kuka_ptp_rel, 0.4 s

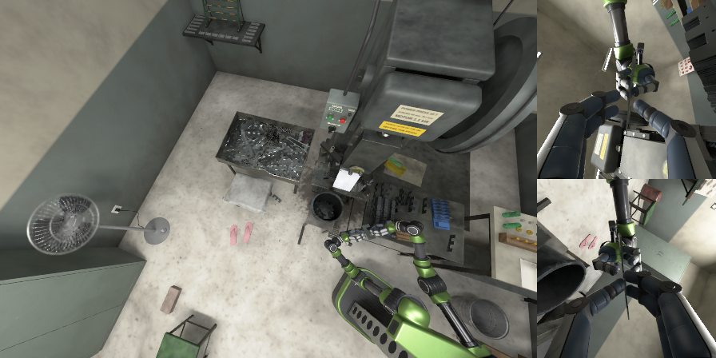R joints -52 67 47 34 -89 -105, 378 472 842, -75 57 -32, -56 -30 77, 0, tips 0 -9 144, 12 4 145, -12 4 146. L joints 81 7 112 95 -98 -92, 334 506 814, 61 -56 56, 74 16 -65, 18, tips 0 18 145, 12 -17 147, -12 -17 146. Torso joints 230. Base. Camera -38 898 2167, 21 27 -94, 61 -79 -9

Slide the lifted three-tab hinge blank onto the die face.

L: PTP_REL {A1 -1.67, A2 -0.19, A3 2.06, A4 -1.47, A5 1.05, A6 2.50}
L: GRIP(1.3)
L: SET_thumb({thumb_x 0.0, thumb_y -4.5, thumb_z 0.0})
L: SET_index({index_x 0.0, index_y 5.2, index_z 0.1})
L: SET_middle({middle_x 0.0, middle_y 4.2, middle_z 0.0})
